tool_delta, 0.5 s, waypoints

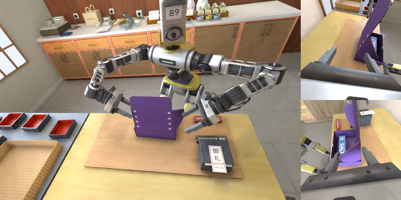R -163 525 508, 80 58 -18, -13 -12 -98, 67. L 85 511 398, -83 56 -5, 2 12 99, 86. Base. Camera 700, -9 67 73, 99 13 0

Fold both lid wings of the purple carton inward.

R502499502494500504494 L507519511
